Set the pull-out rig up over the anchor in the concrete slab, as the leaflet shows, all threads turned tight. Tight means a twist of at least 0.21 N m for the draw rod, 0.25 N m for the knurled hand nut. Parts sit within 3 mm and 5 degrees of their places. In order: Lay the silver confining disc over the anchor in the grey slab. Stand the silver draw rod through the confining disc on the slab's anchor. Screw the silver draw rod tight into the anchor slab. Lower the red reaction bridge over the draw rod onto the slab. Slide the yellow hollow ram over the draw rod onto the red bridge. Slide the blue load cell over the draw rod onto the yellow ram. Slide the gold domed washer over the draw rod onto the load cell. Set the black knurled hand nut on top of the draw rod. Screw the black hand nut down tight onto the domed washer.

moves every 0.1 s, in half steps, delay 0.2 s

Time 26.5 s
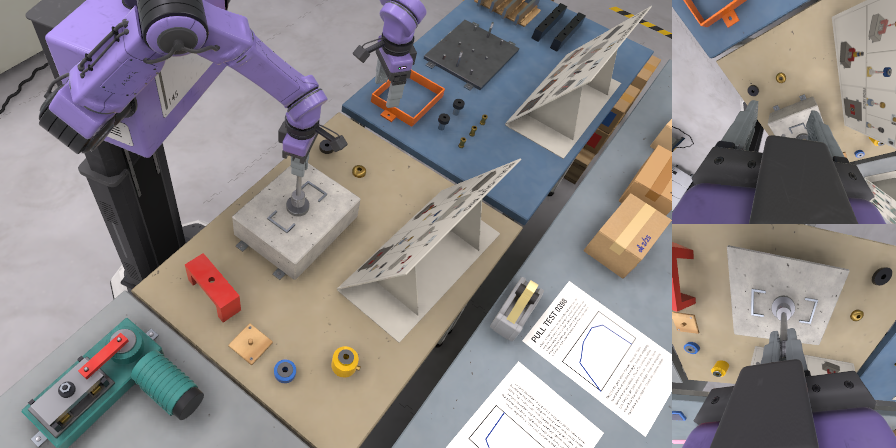C556 R503758461500600500536500593011e453641435 L551740506500600500527500404070e514667579

R498504500500620500500e503502504
R498504502500622500500e502502502
R498504502500622500500e502502502
R498504500500620500500e501502504
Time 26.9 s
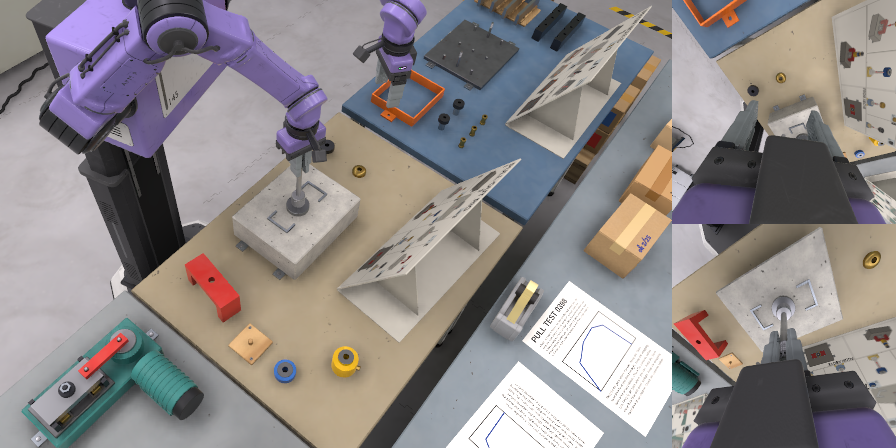C556 R503758461500600500587500550011e453641434 L551740506500600500527500404070e514667579

R498504502500620500500e503502504
R498504502500620500500e502502502
R498504502500622500500e502502502
R498504502500622500500e501502504
